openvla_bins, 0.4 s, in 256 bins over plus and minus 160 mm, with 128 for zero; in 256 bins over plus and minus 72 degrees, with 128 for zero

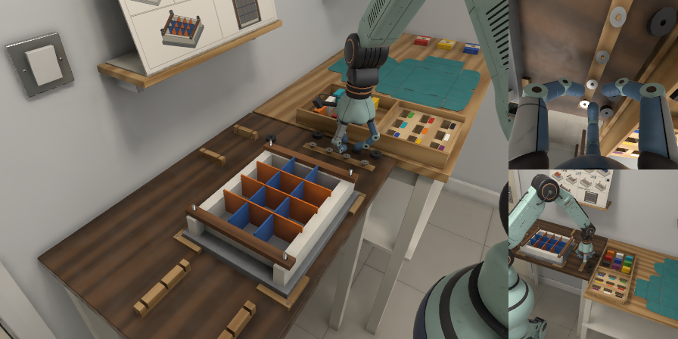R 243 -58 907, 1 79 62, 73 -43 53, 28, tips 0 -22 133, 20 11 133, -19 11 133. Base. Camera 554, -2 -79 -61

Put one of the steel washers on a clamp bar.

128 131 130 128 128 128 51 128 128 128 128 128 128 128 128 128 128 128 128
